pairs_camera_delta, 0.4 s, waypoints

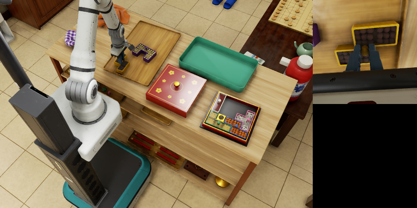R -200 -254 1699, 2 55 83, -45 75 -49, 15. Base. Camera 1314, -2 -56 -83

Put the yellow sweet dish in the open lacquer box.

position x=+15 y=-32 z=-63 rotation rx=+0.1 ry=+0.0 rz=+0.0 grip=-15 | base forward=+0 left=+0 turn_left=+0.0
